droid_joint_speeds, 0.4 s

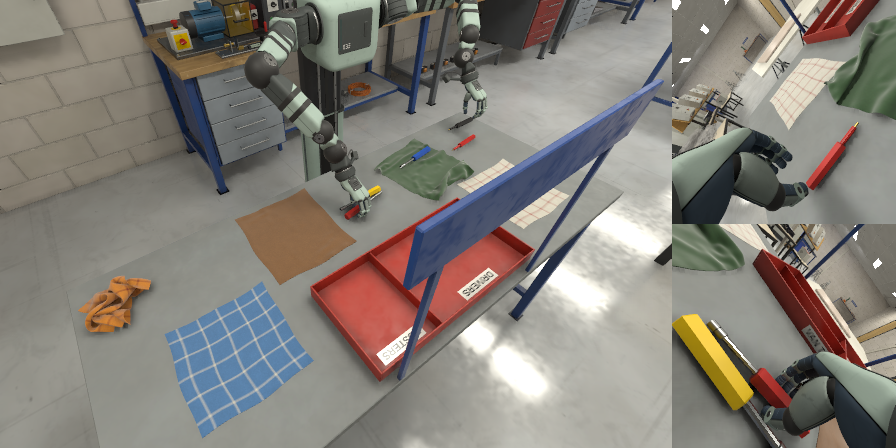R joints 91 50 46 95 15 22 -62, 530 -278 12, -1 -1 -100, 99 15 -1, 29, tips 12 19 104, 18 60 105, 3 60 105, -11 60 102. L joints 122 74 34 123 35 31 -54, 444 331 112, 0 0 -100, -100 -4 0, 30, tips 13 -18 105, 17 -60 105, 4 -61 105, -11 -61 102. Torso joints 837. Base. Camera 1146 -794 770, -57 39 -72, 58 82 -1

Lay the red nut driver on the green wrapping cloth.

[0.00, 0.02, 0.00, 0.01, -0.03, 0.00, -0.02, 0.74, 0.000, 0.008, 0.000, 0.000, -0.009, 0.000, 0.000, -0.010, 0.000, -0.002, -0.011, 0.000, 0.00, 0.00, 0.00, 0.00, 0.00, 0.00, 0.00, 0.63, 0.000, 0.000, 0.000, 0.000, 0.000, 0.000, 0.000, 0.000, 0.000, 0.000, 0.000, 0.000, 0.000, 0.000, 0.000, 0.000]
